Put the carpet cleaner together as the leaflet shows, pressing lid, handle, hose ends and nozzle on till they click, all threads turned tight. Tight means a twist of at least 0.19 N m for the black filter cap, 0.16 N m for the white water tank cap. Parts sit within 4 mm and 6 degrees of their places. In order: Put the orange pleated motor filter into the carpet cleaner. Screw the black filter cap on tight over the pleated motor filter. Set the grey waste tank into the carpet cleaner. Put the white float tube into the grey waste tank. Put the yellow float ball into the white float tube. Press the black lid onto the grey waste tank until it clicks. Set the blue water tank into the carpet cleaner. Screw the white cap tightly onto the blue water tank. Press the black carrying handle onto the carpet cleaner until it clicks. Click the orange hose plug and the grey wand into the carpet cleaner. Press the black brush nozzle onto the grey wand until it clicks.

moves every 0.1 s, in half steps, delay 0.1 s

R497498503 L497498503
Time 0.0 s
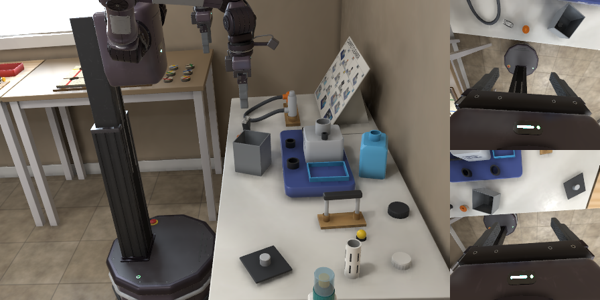C529 R500628553500600500497500400110e424546555 L471619654500600500496500400110e444529728

R497494503 L497494503
R497482503e504484501 L497482503e501484496
R499464501e504466501 L497468503e504466496
R497452503e504456501 L497454503e503456497
R496446502e504454504 L497446503e497456497
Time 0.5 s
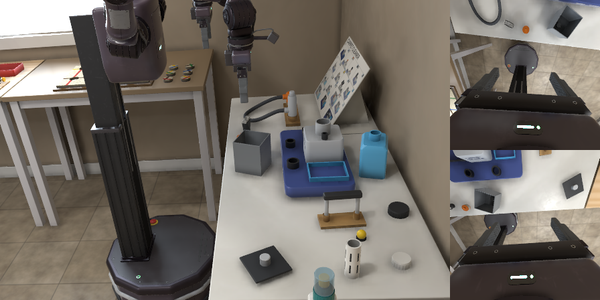C529 R500621553500600500497500400110e424540555 L471612654500600500496500400110e443523729

R497448503e504456504 L497450503e497458497
R497456503e506460503 L497458503e501460496
R497462503e506462500 L499462501e504462496
R499460501e506460500 L499460501e504460496
R499458501e504458501 L499460501e503458497
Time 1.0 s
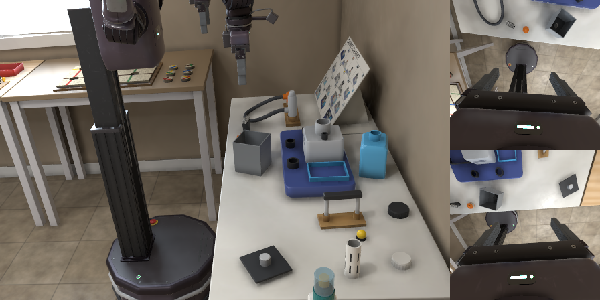C529 R500609553500600500497500400110e424528555 L471600654500600500496500400110e443512729

R497464503e506460500 L497466503e504460496
R496476504e506472497 L496478504e508470494
hold
hold
hold
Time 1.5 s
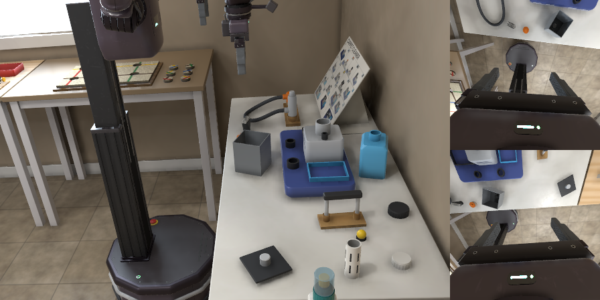C529 R500604554500600500497500400110e424523555 L471595654500600500496500400110e444506728

hold
hold
R496498502
R496500499
R493502493501498499500
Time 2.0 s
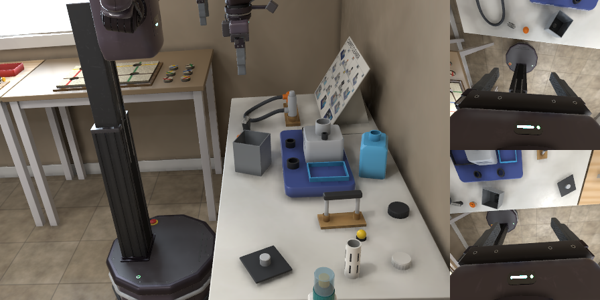C529 R500604553500600500497500400110e424523555 L471595654500600500496500400110e444506729

R490504488504494496500
R485508481507492496500
R481514477507492496500
R479520475508490494500
R477526475510486493500
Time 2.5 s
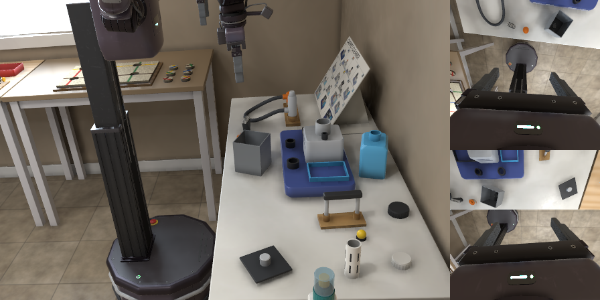C529 R496608547504600507504507400110e418527549 L471595654500600500496500400110e444506729

R475534477511482491500e472542466
R475544482514478491500e472552463
R477554489515474490500e473558464
R480562501517470488500e475564465
R484570515516466485500e479572467
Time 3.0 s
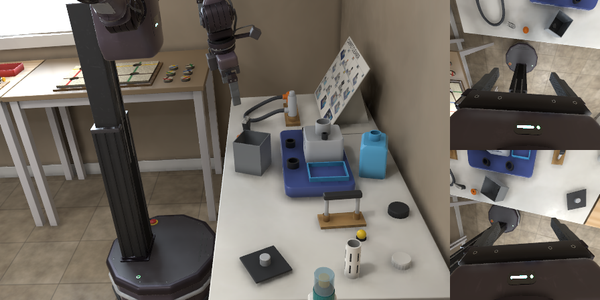C529 R490621543510597522528519406110e409542540 L471595654500600500496500400110e444505729

R490576531519460482500e485580469
R496582551519454480500e495588473
R505584571518450478500e508594477
R513580592518446475500e522600485
R519576611517440473500e534598490
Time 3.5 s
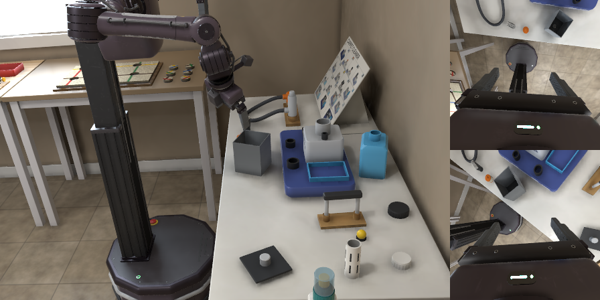C529 R491644558513588545569524432110e409566533 L471595654500600500496500400110e444505729

R526568631519434468500e548596496
R526556645516428466500e558590508
R528544658514424461500e576580516
R524532665513422457500e584568524
R517520666510420454500e590554532
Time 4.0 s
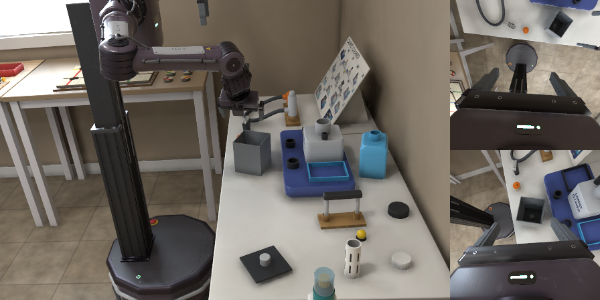C529 R499659598503577564600500496110e426589536 L471595654500600500496500400110e444505729

R507512665507416452500e596542541
R497506659504414452500e601526548 L496500502
R488502648501414452500e602510555
R480500632500414450500e598494559
R474502615498414452500e591482563
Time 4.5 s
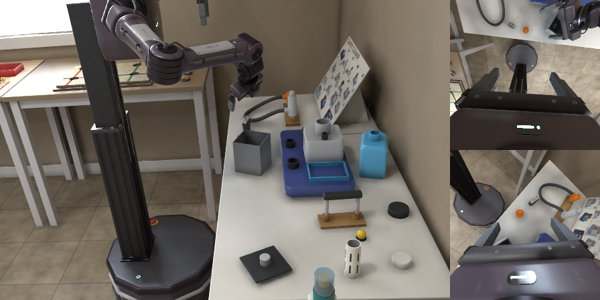C529 R498661640485578561561459568110e453594549 L471595654500600500496500400110e444506728

R472504597496416452500e587470568
R473508576493418455500e579460568
R474510557490420458500e570456571
R479512540487424461500e560448570
R485514525485428464500e552446570
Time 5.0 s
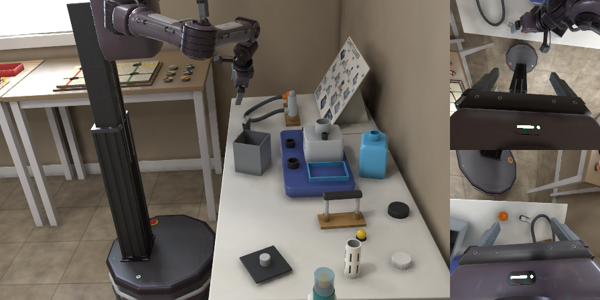C529 R492664659479590539478457587110e473583568 L471595654500600500496500400110e444506728

R490516510485432467500e539448564
R496512502483438471500e530450561
R504512493482444472500e525450559
R508510486482450478500e517456555
R509506484482456481500e513458545
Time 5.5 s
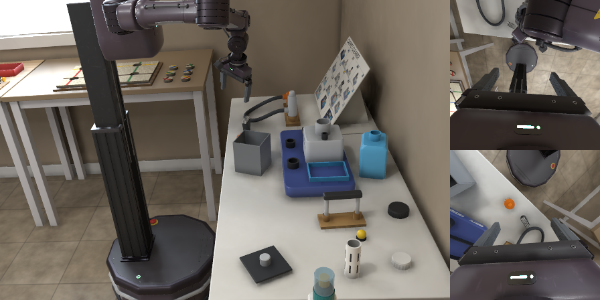C529 R492668659490598514424483563110e481569584 L471595654500600500496500400110e444506728

R511504483485462484500e508466541
R511502485488470486500e505470532
R509502487490478490500e504480528
R505500489490484493500e502484521
R504498493494490495500e500488511
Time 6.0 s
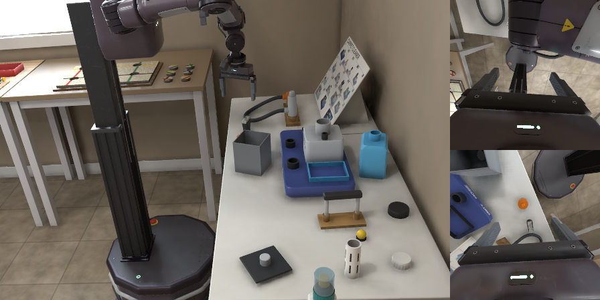C529 R495669655499600501409499541110e483561592 L471595654500600500496500400110e444505728

R500498497
hold
hold
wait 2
R496498502
hold
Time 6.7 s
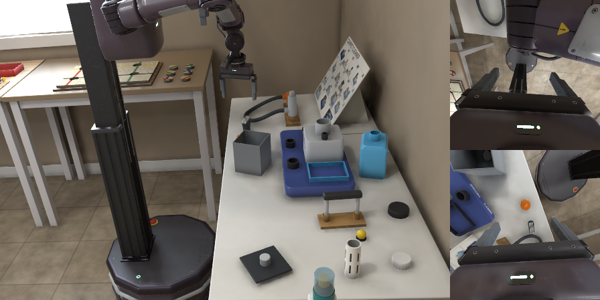C529 R495669654500600500408500539110e483561593 L471595654500600500496500400110e444505728

hold
hold
R497526500500500500460 L507516528500484500500
R497554500500500500460 L516532559500468500500
R499572501500500500460 L524542580499458499500
R502580504500500500460 L527548588499454499500
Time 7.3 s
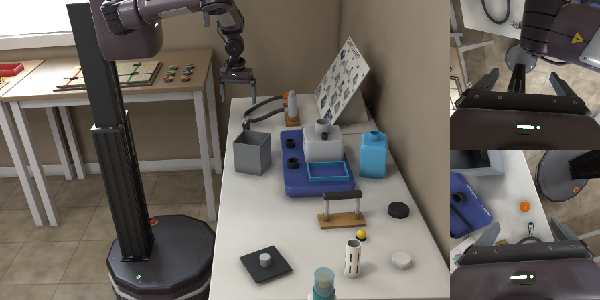C529 R495677654500600500408500539097e484567595 L474600662500600500512500401110e446508736

R499584501500500500460 L526550590500452500500e529536566
R497580500500500500460e502562516 L524548588500452500500e528540564
R496568499e499562507 L524548586501452499500e525544564
R496550499e496548504 L523548584501452499500e522550564
R499526499 L524548586500452500500e513552562
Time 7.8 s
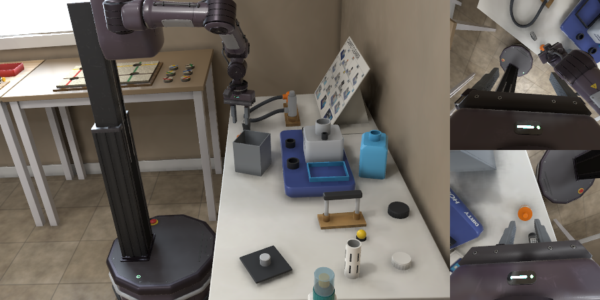C529 R495698654499600500408499539035e484582598 L482614687500600500555500417110e452520756

L525548584500452500500e512560563
L527548585501452499500e505560559
L526548587501452499500e493550551
R497498497 L525546584501452499500
L525546584501452499500e490556548
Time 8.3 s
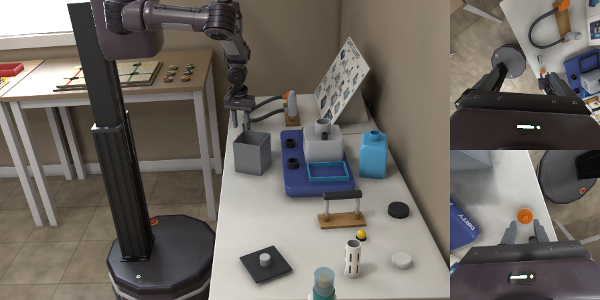C529 R495700655500600500408500539035e484583598 L489628711500600500587500450110e451534773

L525548584500454500500e487564549
L527548585500452500500e484556540
L527548585501452499500e483556536
L525546584501452499500e484560532
L525546584501452499500
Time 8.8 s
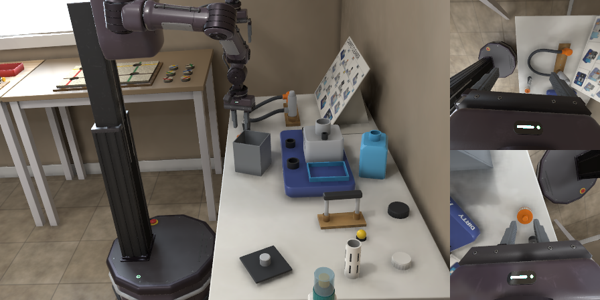C529 R495700655500600500408500539035e484583598 L497642735500600500600500493110e445552785

L525544581501454499500e489548517
L522538570501460499500
L517530555500470500500
L508516529500484500500
L500504508501494499500
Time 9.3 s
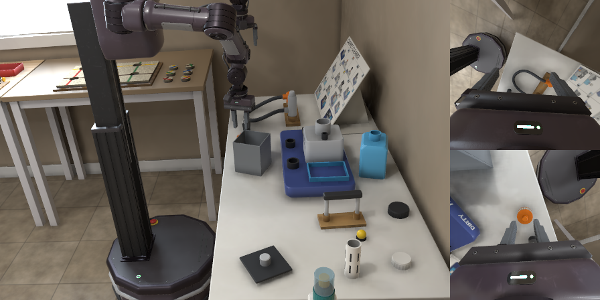C529 R495700655500600500408500539035e484583598 L503653755500600500596500530110e442560789

hold
L497496494
hold
hold
L497496497
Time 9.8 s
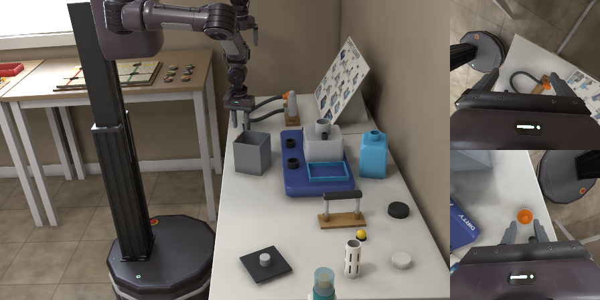C529 R495700654500600500408500539035e484583598 L503653755500600500595500531110e441560789

L496496496
hold
hold
hold
R499518499e497522503
R499538499e493544502
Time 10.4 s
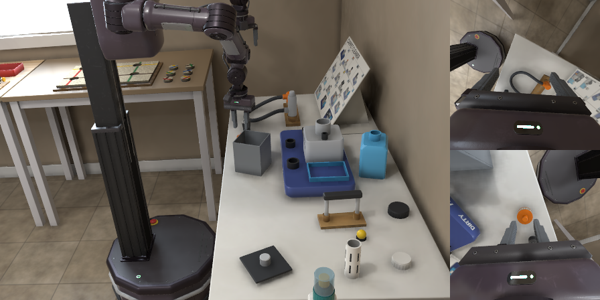C529 R495701655500600500408500539035e484585598 L503652754500600500595500530110e441560789

R496542499501500499500e493544504
R499536499e495530509
R499522499e497516509
Re499506504
hold
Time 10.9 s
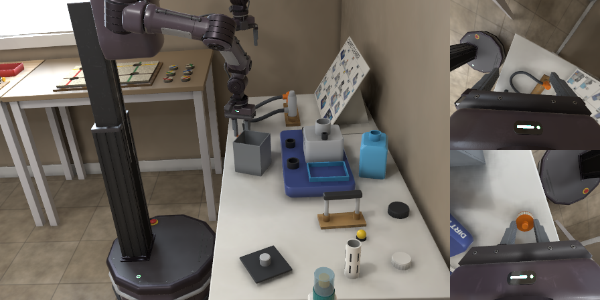C529 R495710655500600500408500539035e483591599 L503652754500600500595500530110e441560789

R499498499500500500475
hold
R499498499
hold
hold
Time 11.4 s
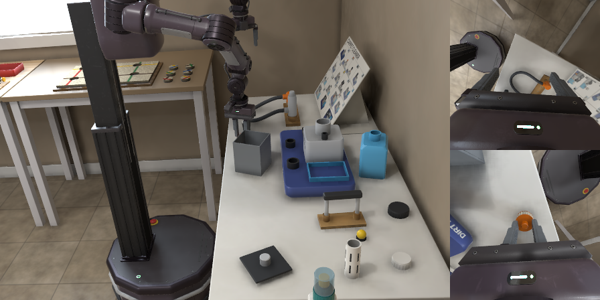C529 R495710655500600500408500539014e483592599 L503652754500600500595500530110e441560789

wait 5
R498498496
hold
hold
hold
R498464493
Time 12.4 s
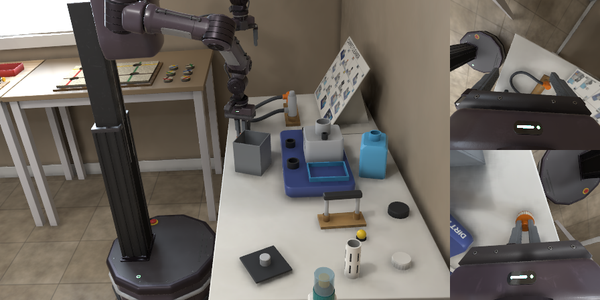C529 R495710654500600500408500539012e483591599 L503652754500600500595500530110e441560789

R498426487500498500500
R501406473500496500500
R500404459500494500500
R503402453500494500500
R504404449500492500500
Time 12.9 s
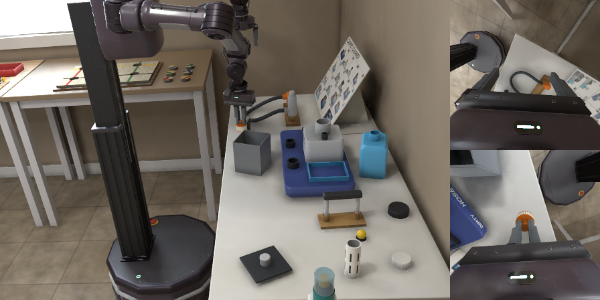C529 R496689648500600500407500536012e482575586 L503652754500600500595500530110e441560789

R504404449500492500500
R503406450500492500500
R501418458499494501500
R500438465499496501500
R499464480 L499498499
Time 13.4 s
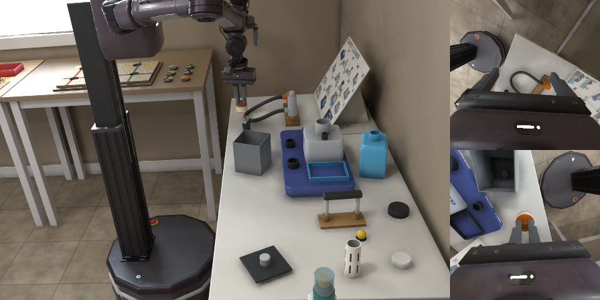C529 R497664635501600500405500530012e475561572 L503652754500600500595500530110e441560789

hold
hold
hold
hold
hold
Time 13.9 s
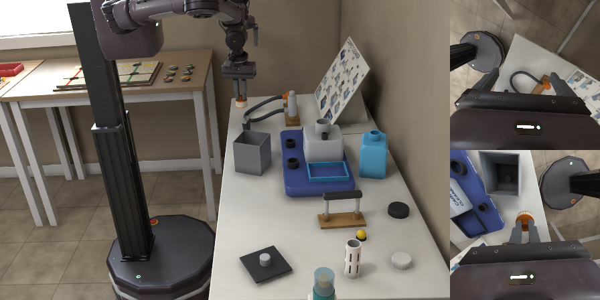C529 R497662634500600500404500529012e474560571 L503652754500600500595500530110e441560789

R497500497
hold
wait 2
B502498501
B507493504
R498500496 B514485508
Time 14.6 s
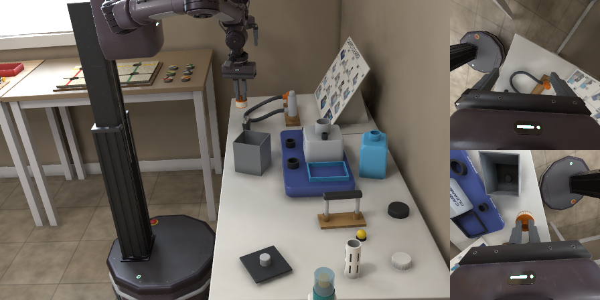C529 R498661634500600500404500529012e476560570 L503652754501600500595499531110e442560788

B521476513
B528469517
B534463520
B539458522
B542455524
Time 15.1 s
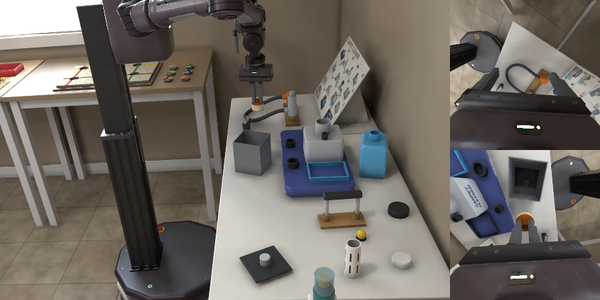C529 R516662622500600500403500523012e498560557 L513652742500600500593500537110e450560772

B544453525
B545452526
B545453526
B543455525
B540457523
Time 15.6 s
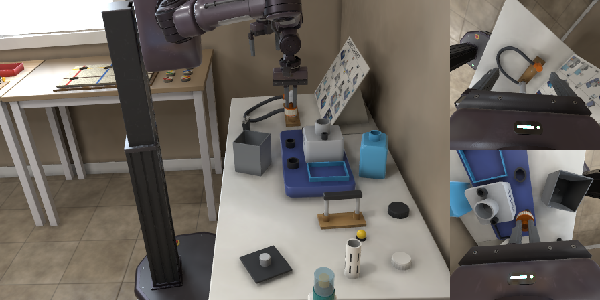C529 R544662608500600500401500513012e532560542 L530652728500600500589500546110e463560752

B536461521
B530467518
B524474515
B517481511
B510489506
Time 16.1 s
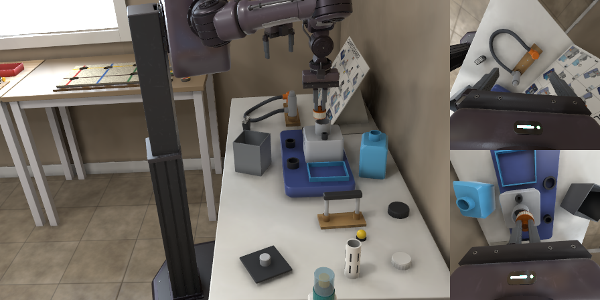C529 R563662600500600500400500507012e555560534 L541652719500600501586500552110e472560739

hold
hold
hold
hold
hold
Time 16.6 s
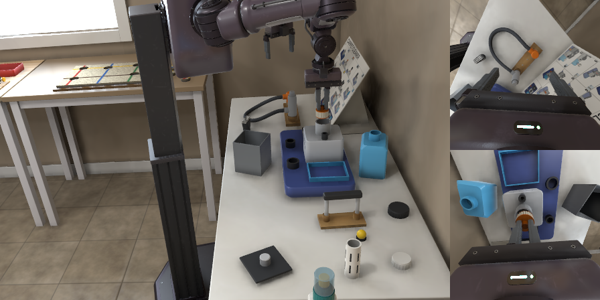C529 R563662601500600500400500506012e556560534 L540652719501600500585499552110e472560738

hold
hold
hold
hold
hold
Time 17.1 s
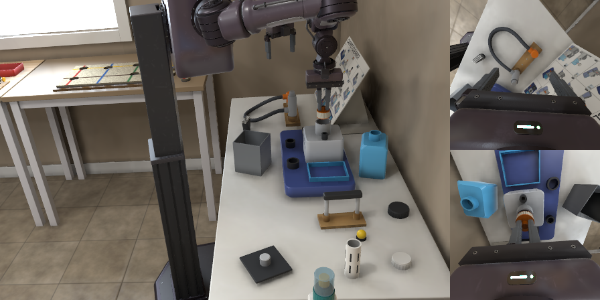C529 R563662600500600500400500506012e556560534 L541652719500600500585500552110e473560738

R500490500
R503486503500498500500
R501498501
R499514499
R498522496
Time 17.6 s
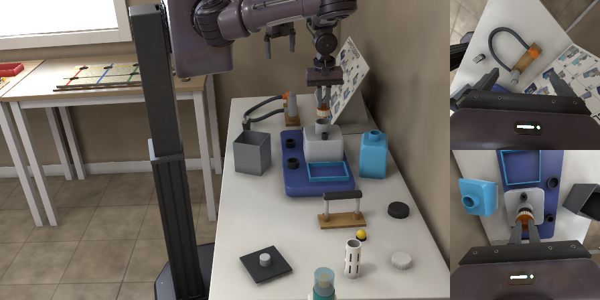C529 R564662601500600500400500505012e556560535 L541652719500600500585500552110e473560738

R498520496
R497512497
hold
hold
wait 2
R499502499
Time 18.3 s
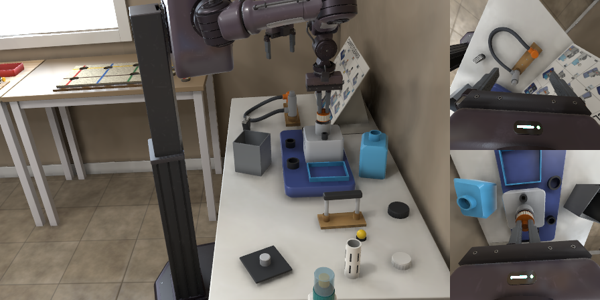C529 R564665601500600500400500505012e557562535 L541652719500600500585500552110e473560738

R500508500503500500500
R500512500
R500514497
R497518497
R497524497
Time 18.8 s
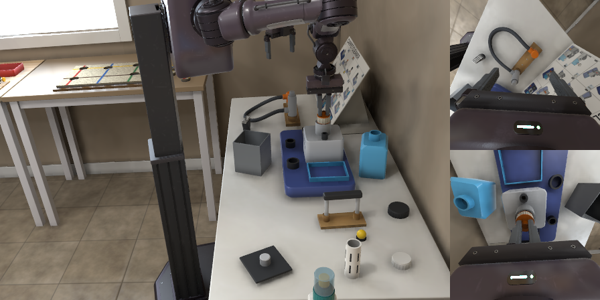C529 R564668601500600501400500505012e557564535 L541652719500600500585500552110e473560738

R499528499
R499528499
R497530497
R497528497
R497516497
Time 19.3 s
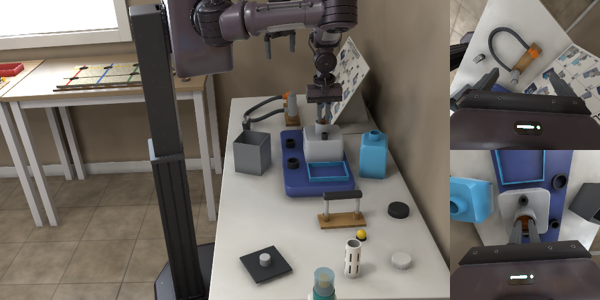C529 R564677601500600501400500505012e558569537 L541652719500600500585500552110e473560738

hold
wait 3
R500498497
hold
hold
hold
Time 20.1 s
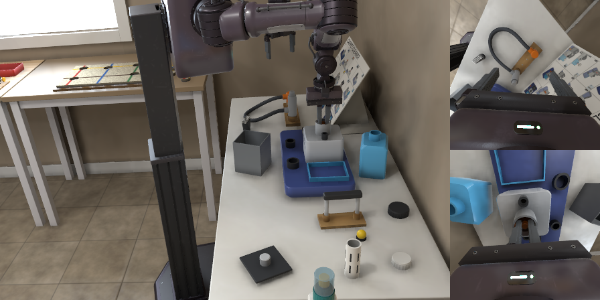C529 R564677601500600501400500505012e558569537 L541652719500600500585500552110e473560738

R499498499500500500505
hold
hold
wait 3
R499480499
R500448497
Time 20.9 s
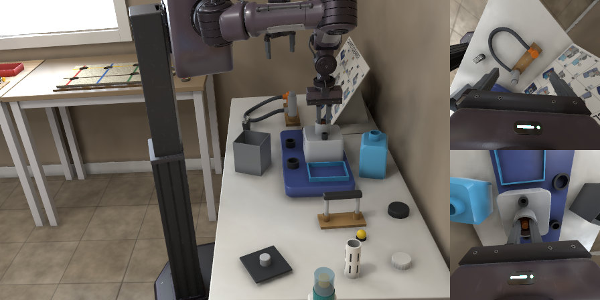C529 R564676601500600501400500505017e558568537 L541652719500600500585500552110e473560738

R508432483
R520438458
R532470434e479474450
R541514421e481498453
R544542418500500500540
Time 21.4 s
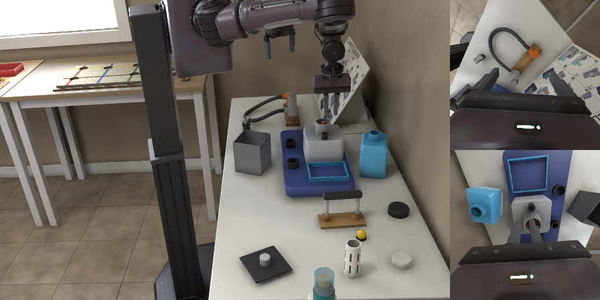C529 R571666589500600501400500505017e553562525 L541652719500600500585500552110e473560738

R544550418500500500540
R545550419500500500540
R544550421499500499540
R543548419499500499540e486538471
R543548419500500500540
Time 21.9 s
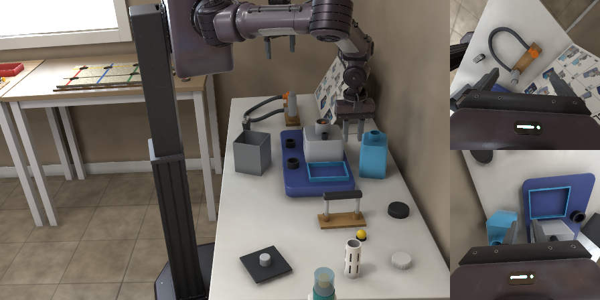C529 R584680567500600501400500505044e549569515 L541652719500600500585500552110e473560738

R543550419500500500535e489540482 Le506498500
R545550419e495538490
R543550419e499530499 Le511494497
R543548419
R544546421
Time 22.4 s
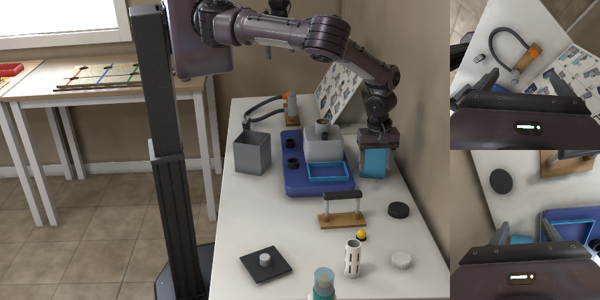C529 R597694545500600501400500505080e547578512 L541652719500600500585499552110e473560738

R544548421
R541544429
R533536441
R521522460
R506508481
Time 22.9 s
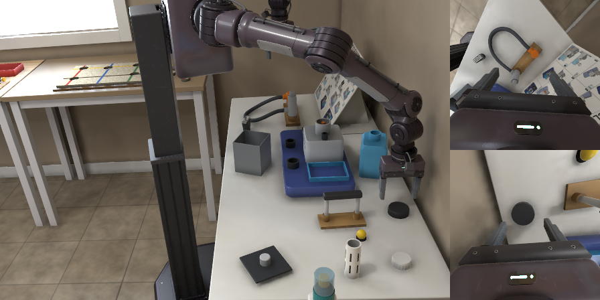C529 R607705528500600501400500505079e549586517 L541652719500600500585500552110e473560738

hold
hold
hold
hold
hold
R499500501
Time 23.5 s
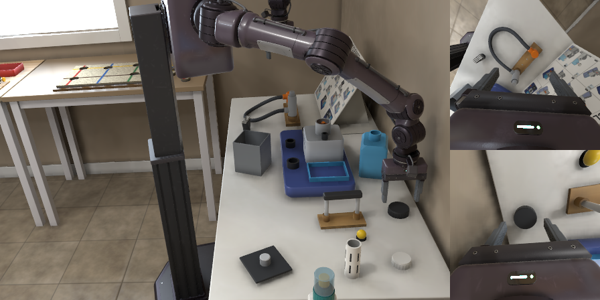C529 R607705527500600501400500505079e549586517 L541652719500600500585500552110e473560738

hold
hold
hold
R496518502
R496540502
R494546500
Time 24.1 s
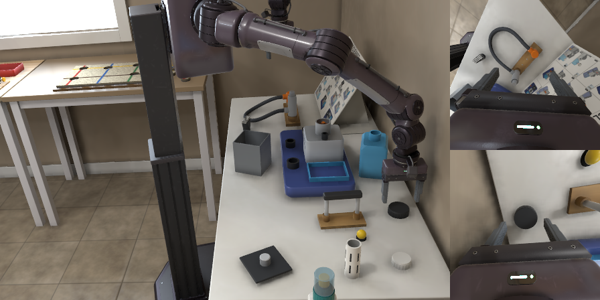C529 R607708528500600501400500505079e550590520 L541652719500600500585500552110e473560738

R496540502499500499500
R496522502
hold
hold
R497498500500500500473
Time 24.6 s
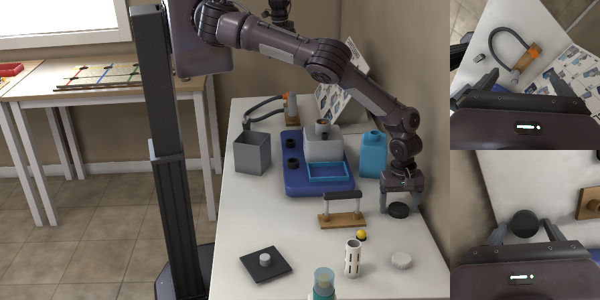C529 R607715528500600500400500505079e550594523 L541652719500600500585500552110e473560738

hold
hold
hold
hold
hold
